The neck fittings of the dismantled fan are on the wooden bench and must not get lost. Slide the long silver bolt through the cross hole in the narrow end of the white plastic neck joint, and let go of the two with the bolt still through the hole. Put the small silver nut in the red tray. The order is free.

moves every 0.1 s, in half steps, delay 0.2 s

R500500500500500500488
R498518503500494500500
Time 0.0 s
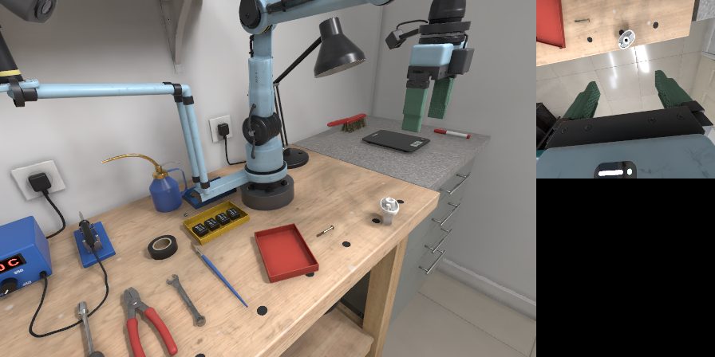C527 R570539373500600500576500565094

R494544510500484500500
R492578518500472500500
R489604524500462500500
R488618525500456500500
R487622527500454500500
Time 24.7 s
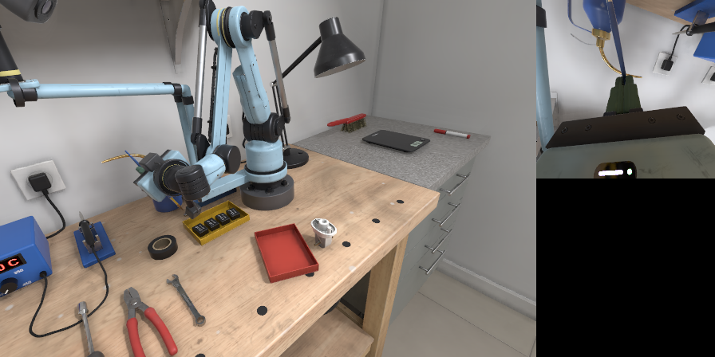C527 R425560387429517568441539429004

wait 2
R502506501
R504512500
R504514500
R503512499
R500508500
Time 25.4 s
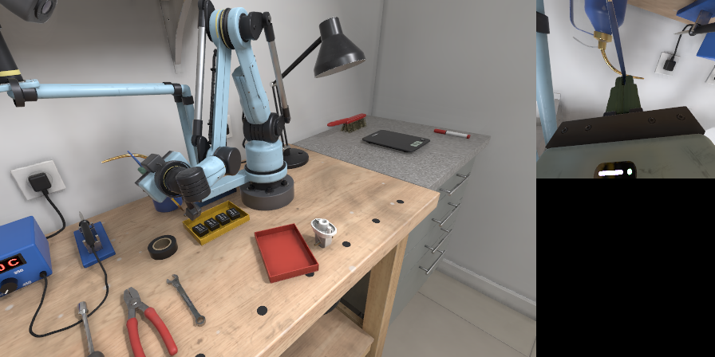C527 R426562387429517568441539429004

R500504500
hold
hold
R502500501
R502502501
R502504501
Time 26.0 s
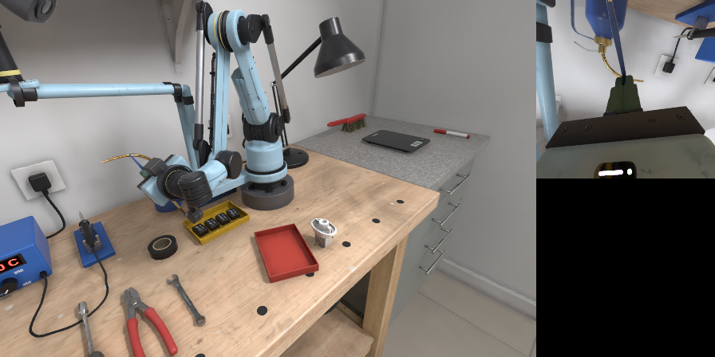C527 R426563387429517568441539429004

R502506501
R502506501
hold
R500504500
R500502500
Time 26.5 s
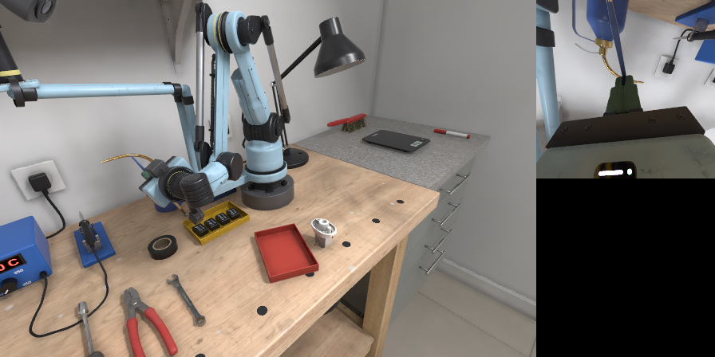C527 R426564387429517568441539429004

hold
hold
R496500495
R492500491
R489500487
R489500487
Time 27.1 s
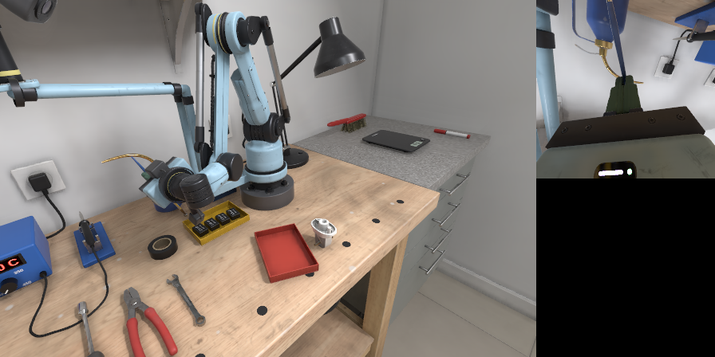C527 R426565387429517568441539429004

R488500484
R488498484
R489498487
R490500490
hold
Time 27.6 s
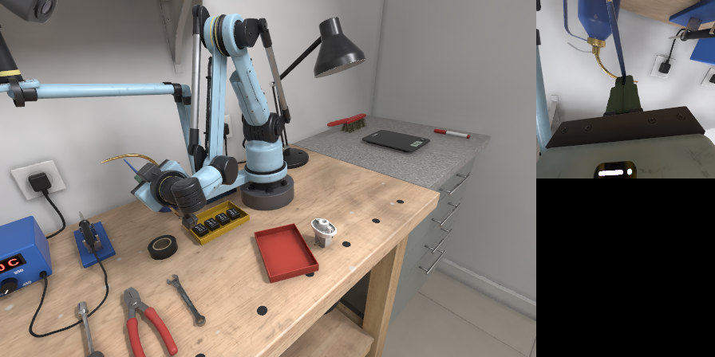C527 R423564384429517568441539429004

R498500496
hold
hold
hold
R496500486
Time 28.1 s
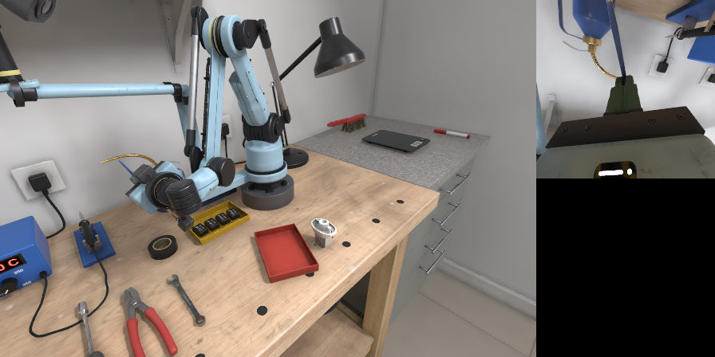C527 R422564382429517568441539429004

R494500474500498500500
R498500462500494500500
R508500461500490500500
R517500462500486500500
R522500466500486500500
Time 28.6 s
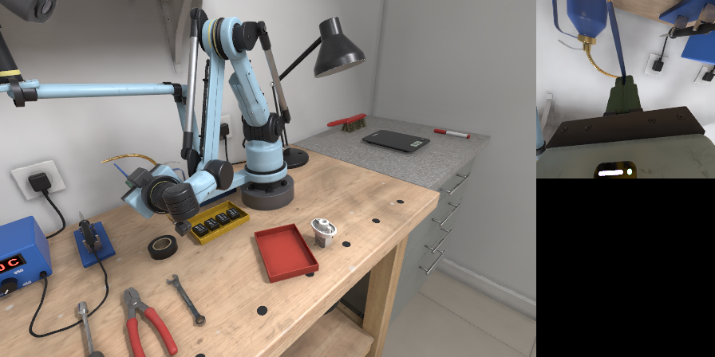C527 R422564376427517566444539427004

R526500471500486500500
R527500474500486500500
R527500474500486500500
R527500474500486500500
R527500474500486500500
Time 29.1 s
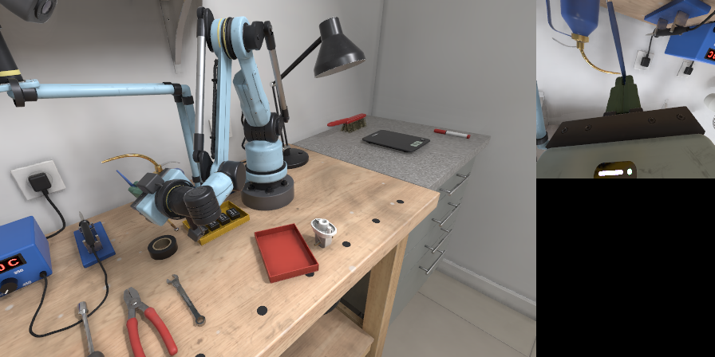C527 R428564369419517557453539421004

R528500472500486500500
R528500472500486500500
R530500471500486500500
R530500471500484500500
R530500471500484500500
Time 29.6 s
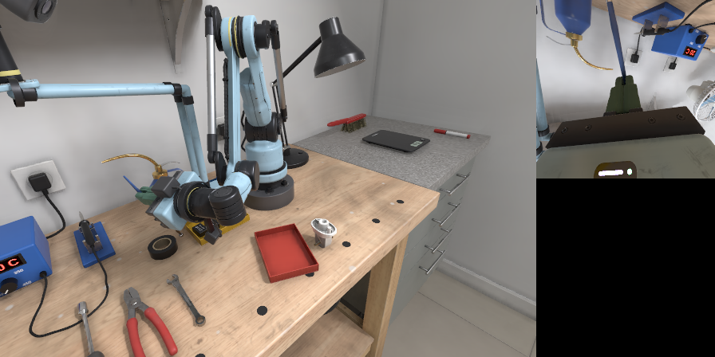C527 R435564363413517547462539416004

R530500471500484500500
R531500469500486500500
R532500468500486500500
R531502469500486500500
R533502470500486500500
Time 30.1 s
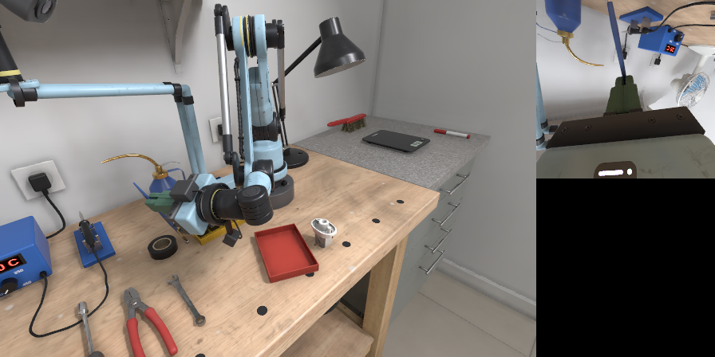C527 R442564355408517536473539412004

R533500470500486500500
R533500470500488500500
R534500473500486500500
R535500479500486500500
R535498483500486500500
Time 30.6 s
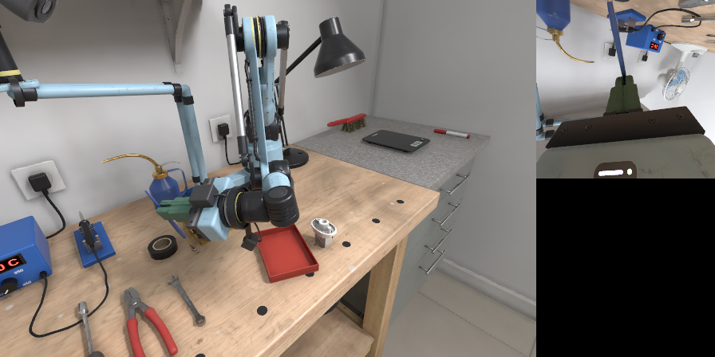C527 R450565348405517525483539409004

R534500489500486500500
R533500494500486500500
R532500497500486500500
R531500499501486498500
R531500502501486498500
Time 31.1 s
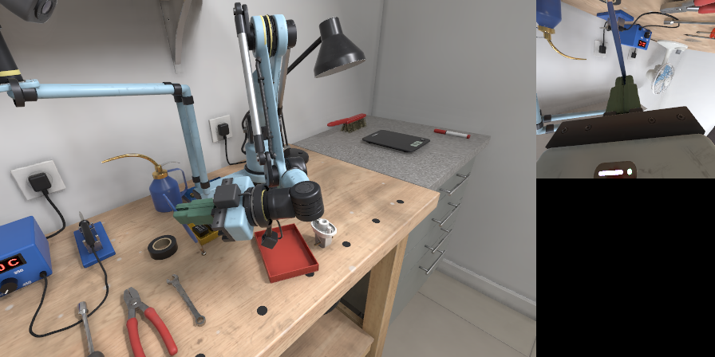C527 R459564346402517514494539408004

R530500503500488500500
R529500502500488500500
R527500501500488500500
R524500502500490500500
R522500501500492500500
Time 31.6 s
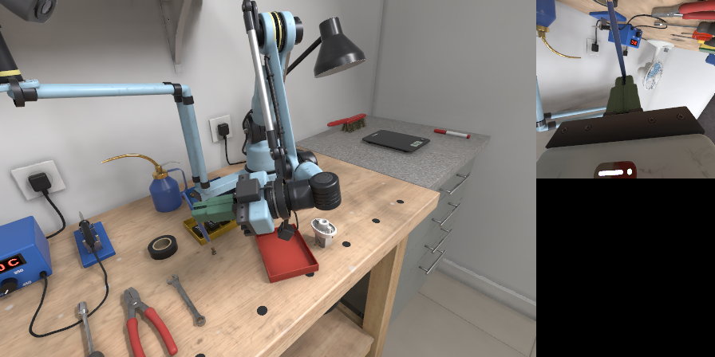C527 R466564346402517503504539408004

R518500501500494500500
R513500501
R506500501500498500500
hold
hold
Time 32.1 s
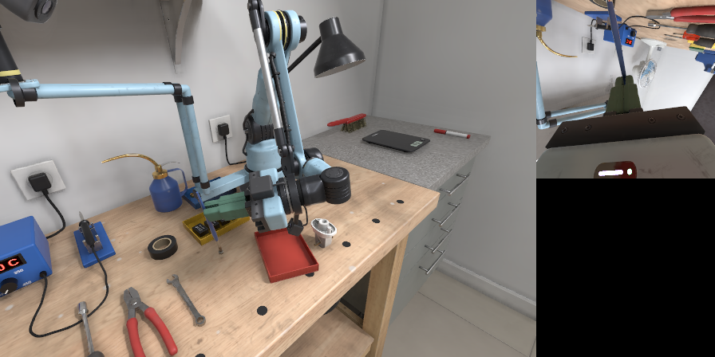C527 R470564346401517498508539408004

R499492497
R500484491503498499500
R500484479514490496500
R501494466530480492500
R501510457546468487500
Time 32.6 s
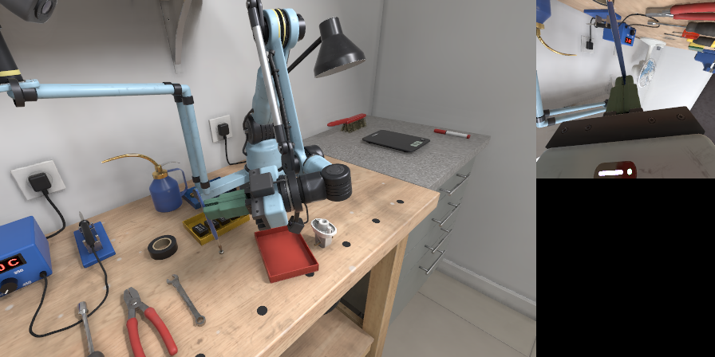C527 R470562345402518496511542410004

R503526451558462483500
R503540454564458481500
R504546456566456480500
R506550465567456479500
R507552472567456476500
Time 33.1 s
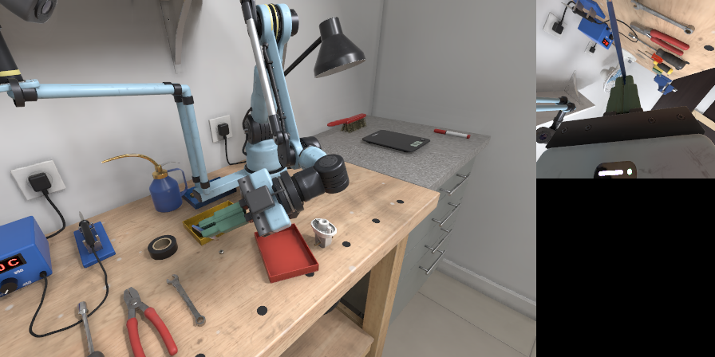C527 R470569334409537480541573445004

R506556481563456474500
R505558487562456471500
R506558494562458468500
R508558502564460465500
R507558511561460461500
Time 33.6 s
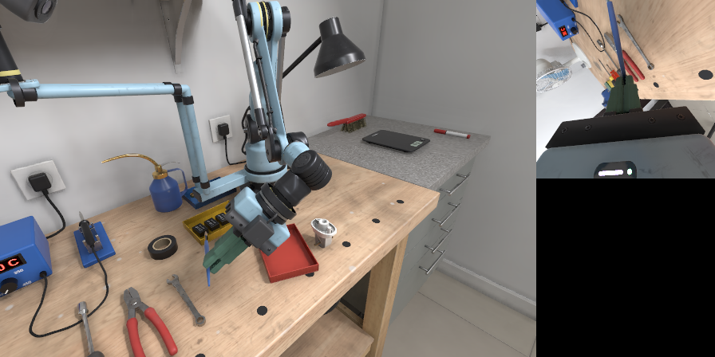C527 R472582329429567478567574506004

R508554518558462455500
R508548526554466450500
R511542529550470448500
R510534531542474450500
R509526528535480455500
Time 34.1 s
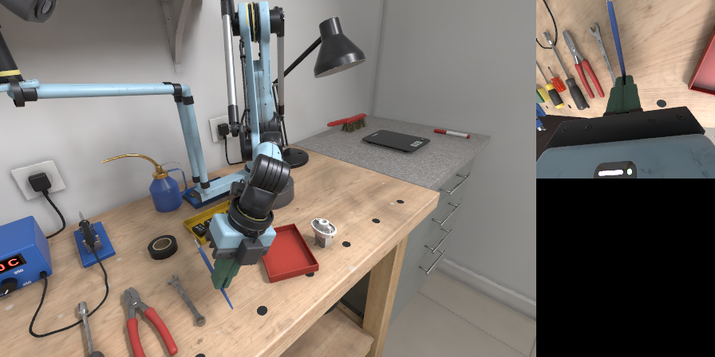C527 R474594334463593500578531554004

R506522522523488467500
R504520514515492478500
R503520506
R501520503503500495524
R500514500
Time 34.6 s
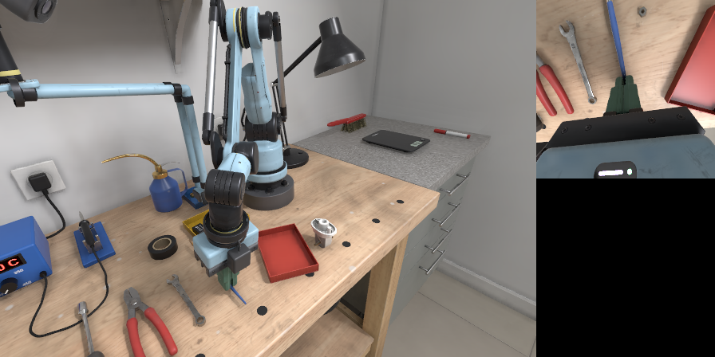C527 R475600338487598514575501566004

hold
hold
R500500500
hold
hold
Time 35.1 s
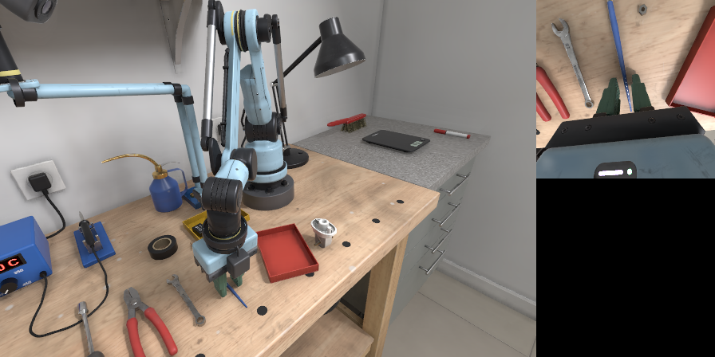C527 R475602339488598515576500565028

hold
R497474505
R492452518500504500500
R481452554500518500500
R471474587498534499500
R466492605497542498500
R468502601497540498500
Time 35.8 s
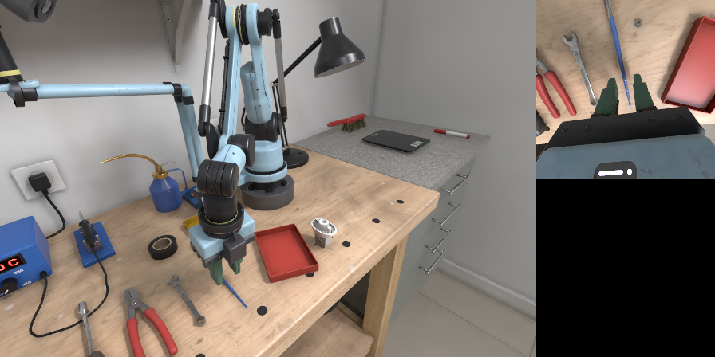C527 R473595345489598516580500560028

R475504580498532499500
R482504556500522500500
R490502529500512500500
hold
hold
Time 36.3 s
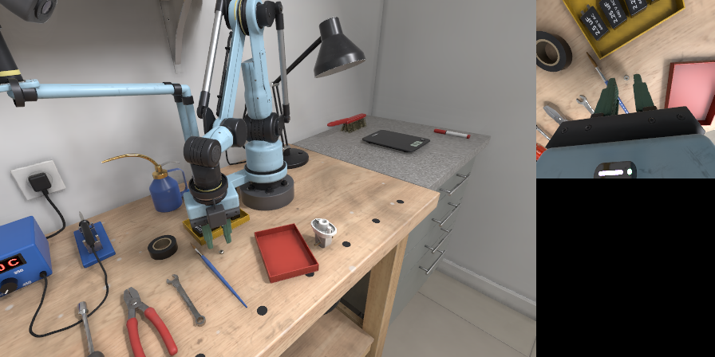C527 R467595364494599515593500536028

R500500500502500501500
hold
R500510500
R500526500
R500536500
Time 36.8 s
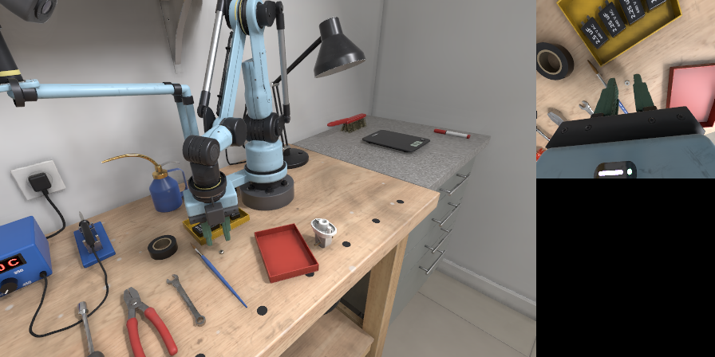C527 R466595365494599516594500535028

R500534500
R500524500
hold
hold
hold
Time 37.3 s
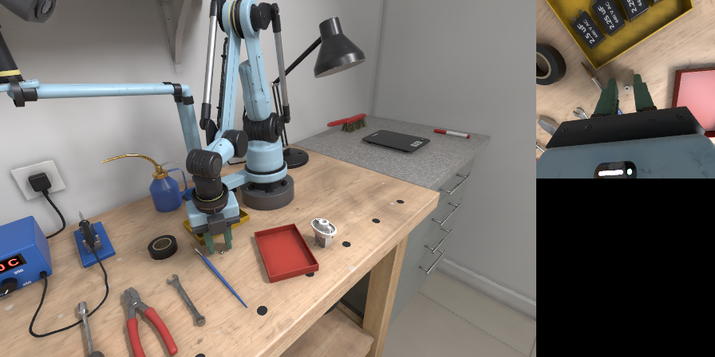C527 R466602365494599516594500535028

R500500500500500500472
hold
hold
hold
hold
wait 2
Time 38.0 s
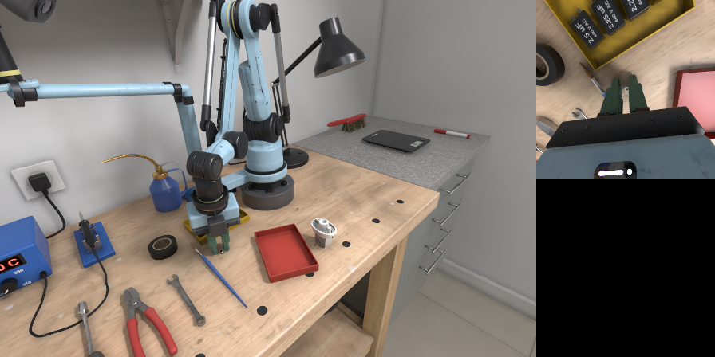C527 R467602365494599516594500535011

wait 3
R502476501
R511454501
R542446503
R577458502
R604476504
R613490504
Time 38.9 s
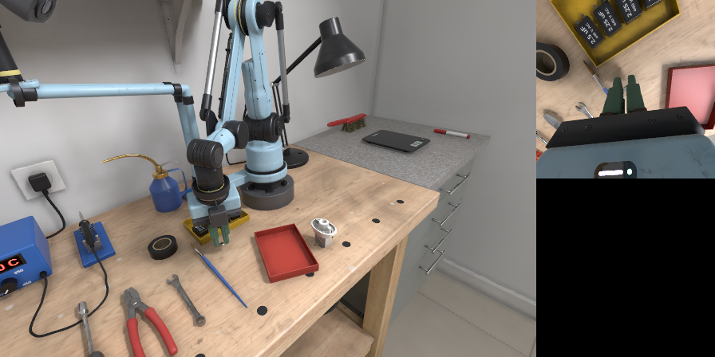C527 R471594365494599516594500535011

R610500505
R597506504
R569514505
R540520502
R518516501
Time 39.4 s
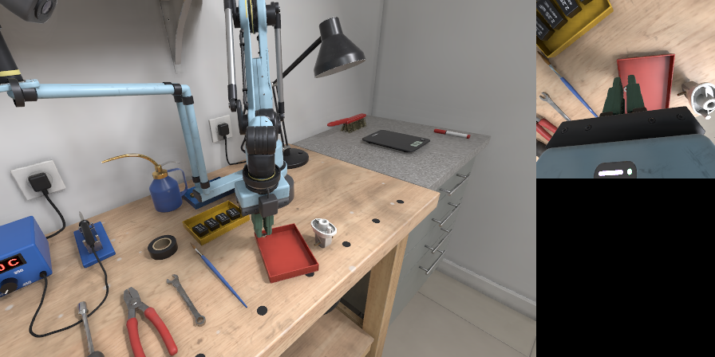C527 R495593366493598516593501536011

hold
R500502500
hold
hold
R500514500
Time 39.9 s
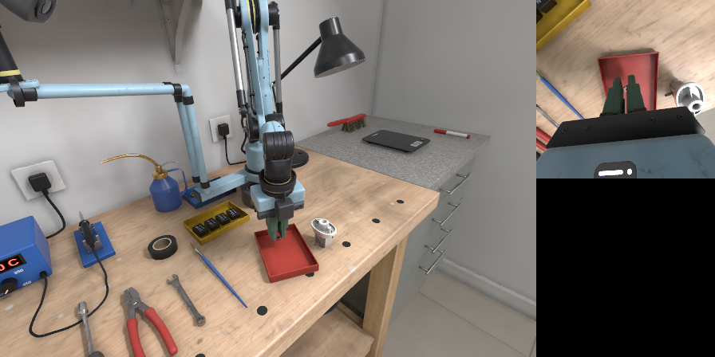C527 R499595366494599516594500535011

R500528500
R500534500
R500528500500500500517
hold
hold
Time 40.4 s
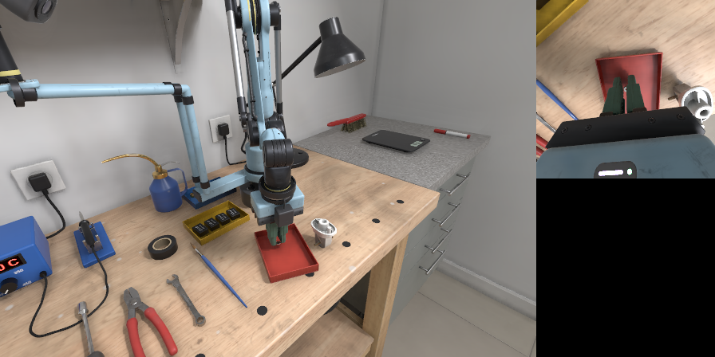C527 R498600366494599516594500535011

R501500498
hold
hold
hold
hold
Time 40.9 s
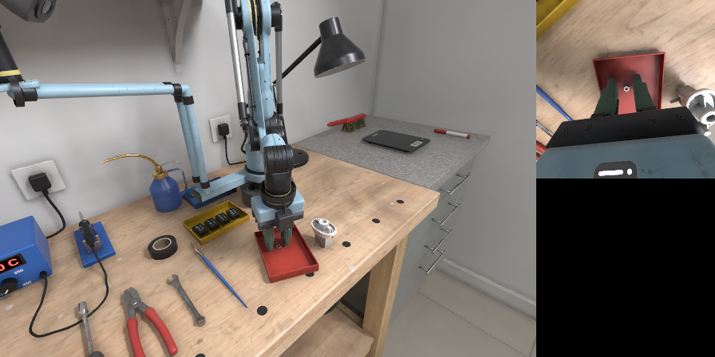C527 R499601366494599516594500535028

R501472498
R501442494498500499540
R498412480494500499540
R490398465490500497540
R486394455487500495540
R484400452487500495540
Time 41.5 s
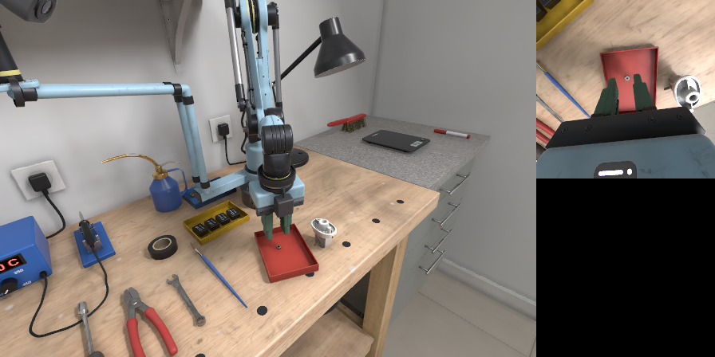C527 R498587362495599513594500535028

R486424460489500496540
R489446471492500498537
R496472484
hold
hold
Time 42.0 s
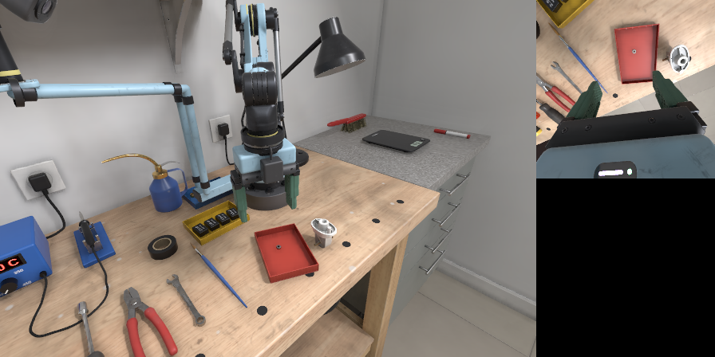C527 R495570354498600505594500535094

hold
hold
hold
hold
hold
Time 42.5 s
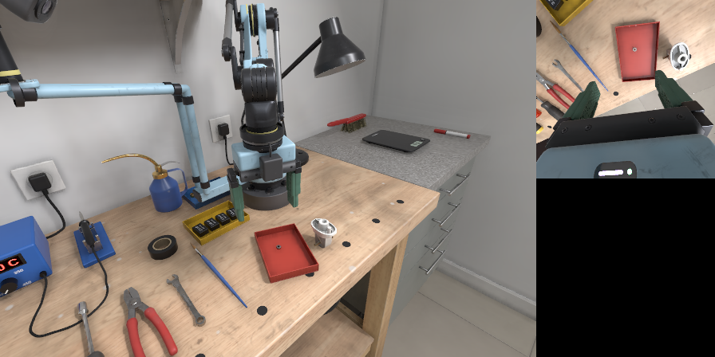C527 R495570354498600505594500535094

hold
hold
hold
hold
hold
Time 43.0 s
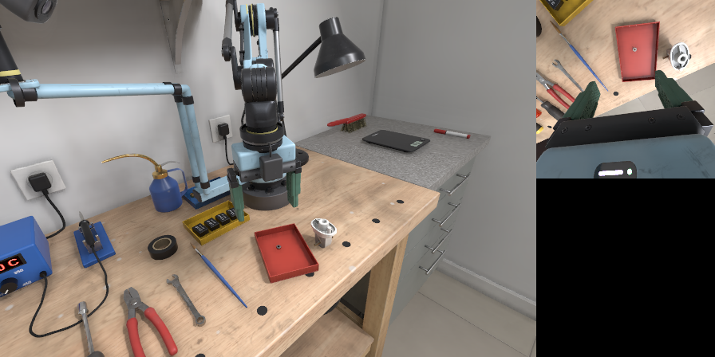C527 R495570354498600505594500535094

done
